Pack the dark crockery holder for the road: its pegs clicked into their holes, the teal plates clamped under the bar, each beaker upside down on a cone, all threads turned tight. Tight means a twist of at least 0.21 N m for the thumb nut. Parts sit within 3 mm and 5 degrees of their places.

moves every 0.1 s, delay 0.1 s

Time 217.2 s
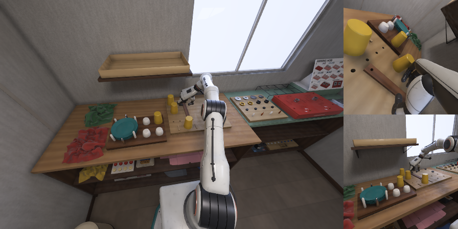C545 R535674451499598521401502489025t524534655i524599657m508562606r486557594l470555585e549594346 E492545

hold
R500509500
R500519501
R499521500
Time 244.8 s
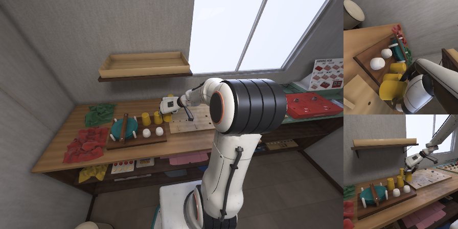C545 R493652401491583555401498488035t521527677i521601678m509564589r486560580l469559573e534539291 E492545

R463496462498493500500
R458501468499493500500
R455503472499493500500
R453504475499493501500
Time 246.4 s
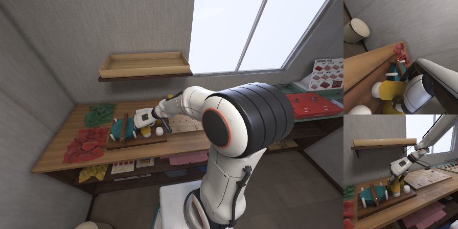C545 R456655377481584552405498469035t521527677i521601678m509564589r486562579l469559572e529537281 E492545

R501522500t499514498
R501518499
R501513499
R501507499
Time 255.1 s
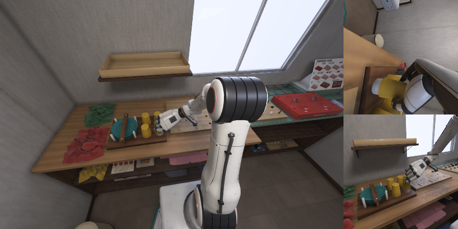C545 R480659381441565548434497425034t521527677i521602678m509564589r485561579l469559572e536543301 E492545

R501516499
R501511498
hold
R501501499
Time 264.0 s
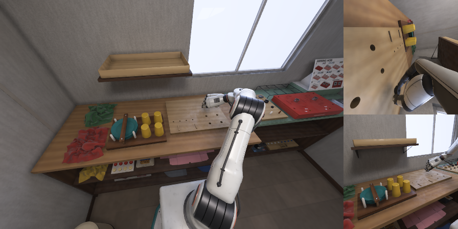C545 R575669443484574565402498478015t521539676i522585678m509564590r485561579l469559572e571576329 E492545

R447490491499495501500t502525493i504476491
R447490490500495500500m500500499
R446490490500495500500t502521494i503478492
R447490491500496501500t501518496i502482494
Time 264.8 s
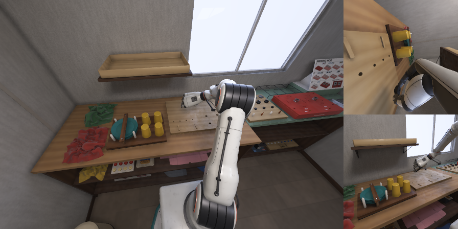C545 R528662436476574563406498466014t521539677i522585678m509564589r485561579l469559572e551560323 E492545

R447492490499496501500
R447492490500496501500
R446494490500496501500
R447494491501496501500t502522494i504478492
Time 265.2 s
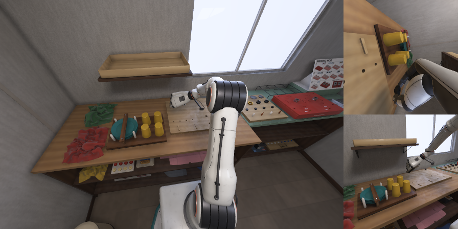C545 R505659432473575561408498461014t521539676i522585678m509564589r485561579l469559572e541556321 E492545

R448495490500496501500t502524493i504476491
R447495490500495501500
R446495490500495501500
R448496489501496501500t502522494i504478492
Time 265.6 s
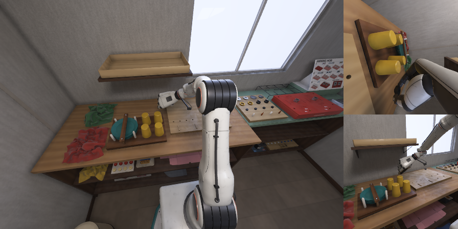C545 R481657428469575559410498456014t521539676i522585678m509564589r485561579l469559572e533555319 E492545

R448496489501496501500t502524493i504476491
R448497489500496501500
R447498489500495501500
R447499487500495501500
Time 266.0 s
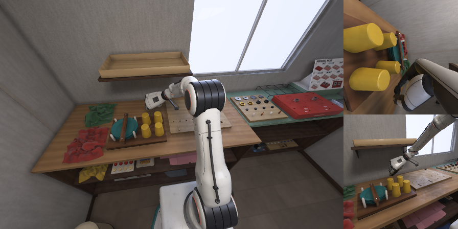C545 R458656424466575557413498451014t521539676i522585678m509564589r485561579l469559572e524555319 E492545

R449499487500495501500
R448499486501495501500
R450500487501495501500
R450502486500495501500
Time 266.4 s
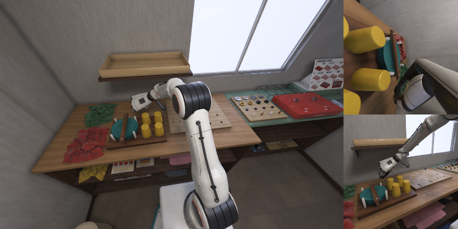C545 R434656419462575554417498445014t521539676i522585678m509564589r485561579l469559572e515558319 E492545

R452504486500495501500
R464505488501495501500
R477505492
R490502496500498502500
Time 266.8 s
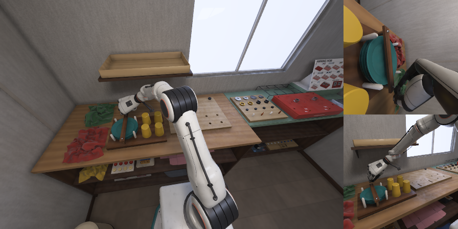C545 R414658414459575552421498439014t521539676i522585678m509564589r485561579l469559572e507562321 E492545

R498500499t502521494i504478492
Rt502523493i504477491
R502499500t501516496i503483495
Rt500510498i501489497
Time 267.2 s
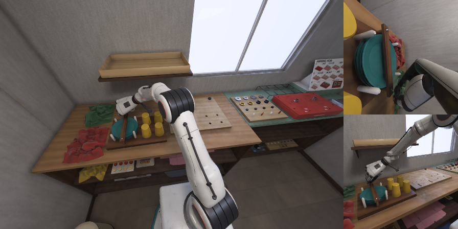C545 R410659413457574551422497438014t521539676i522585678m509564589r485561579l469559572e505564321 E492545

hold
R502499499i502488496
R503499500
hold
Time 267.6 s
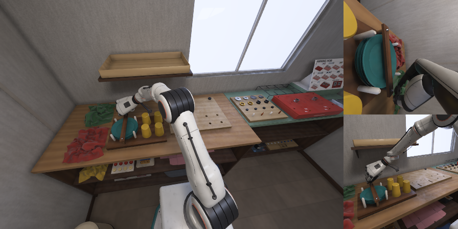C545 R410659413457574551422497438015t521538677i522585678m509564589r485561579l469559572e505564322 E492545

hold
hold
R502499499
R502501499501501500500
R502502499502501501500t501512497i501490497
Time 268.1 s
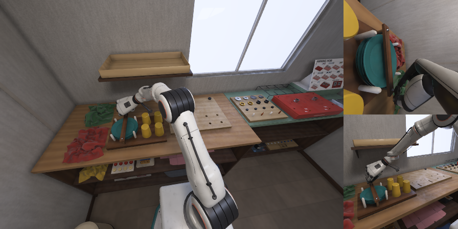C545 R411659413457574551422497438015t521538677i523585678m509564589r485561579l469559572e505564322 E492545

R501502498
R502502499
R501502499
R501502499
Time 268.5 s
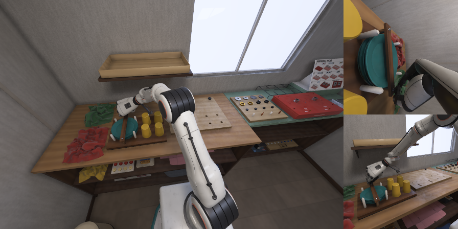C545 R411660413456573553421497438015t521538676i522585678m509564589r485561579l469559572e505563321 E492545

R501502499
R501502499t502513497i502488496
R501498499t502515496i502485495
Rt503515497
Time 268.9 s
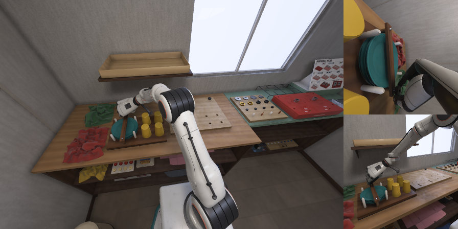C545 R411661413456573553421497438015t520538676i522585678m509564589r485561579l469559572e505564322 E492545

hold
hold
hold
hold
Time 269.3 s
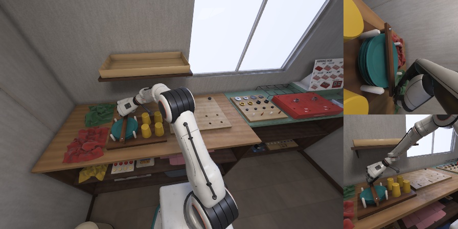C545 R411661413456573553421497438015t521538677i522585678m509564589r485561579l469559572e505564321 E492545

R501500499500503500500t501511497i502489497
R500500499500506500500
R500500498500507500500t501513497i502488496
R500500498500507500500t501515497i502485496
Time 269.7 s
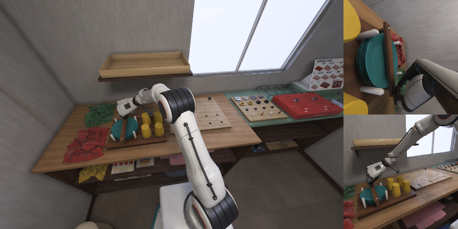C545 R411661413459573554419497442015t521538676i522585678m509564589r485561579l469559572e505563320 E492545

R500500499500507500500t502518496i502483494
R500500499500507500500t502520495i503480493
R500500498500507500500t503522494i504478492
R500499498501506500500t503525493i504476491
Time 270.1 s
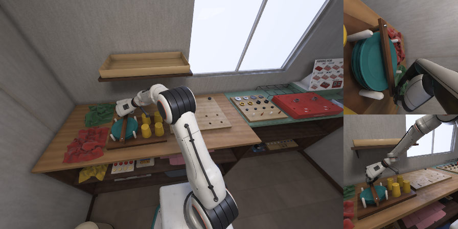C545 R411661413465573558413497451014t520539676i522585678m509564589r485561579l469559572e505560318 E492545

R500497499501504500500t504525493
R501495499
R501494499t503522494i503479492
R501496499t501514497i502486496
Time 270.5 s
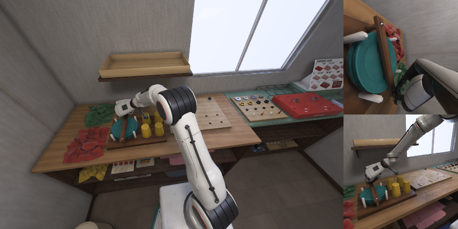C545 R411660413468573561410498456014t521539676i522585678m509564589r485561579l469559572e505559315 E492545

Rt501511498i502489497
hold
hold
hold
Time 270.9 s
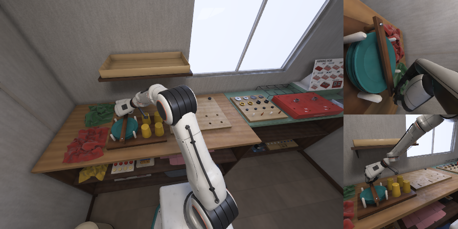C545 R411660413468573561410498456015t521538677i522586678m509564589r485561579l469559572e505558315 E492545

hold
hold
R500498499
hold
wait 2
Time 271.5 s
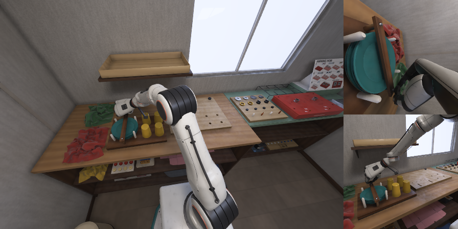C545 R411660413468573561410498456015t521538677i522586678m509564589r485561579l469559572e505558315 E492545

R502497500500494500500
R503495500500488500500
R504495501500486500500t502513497i502487496
R503496501499487500500t502515496i502485495
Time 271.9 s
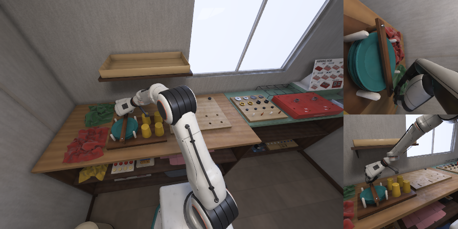C545 R411659413463573558414498448015t521538677i522586678m509564589r485561579l469559572e505560317 E492545

R502497501499492500500t502518495i502482494
R502499500t502520495i503480493
Rt501518496i503482494
Rt501510498i502489497
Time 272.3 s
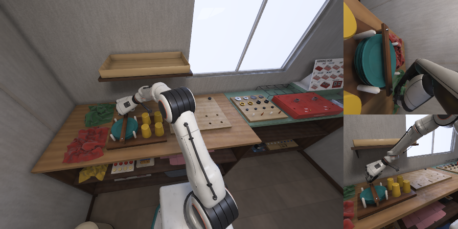C545 R411658413457573552421498438014t522539676i522585678m509564589r485561579l469559572e506563321 E492545

hold
R501500499499500498500
R500502499499500495500
R500502500499499494500
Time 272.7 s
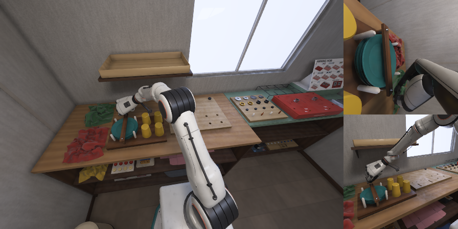C545 R411658413458574552421498438015t522539677i522586678m509564589r485561579l469559572e505563321 E492545

R500502500498500494500
R501501499t501512497i502487496
R501501498500500499500t500511497i501488496
R501501499
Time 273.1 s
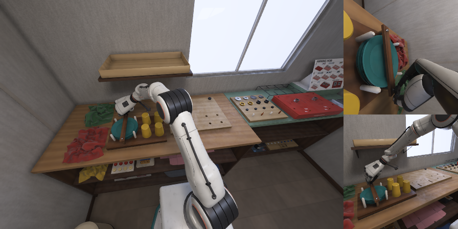C545 R411660413463579550421503438015t522539676i522586678m509564589r485561579l469559572e504565321 E492545

R501502500t501511498
R501502499i502489497
R501502499
R501498499t502515497i502487496
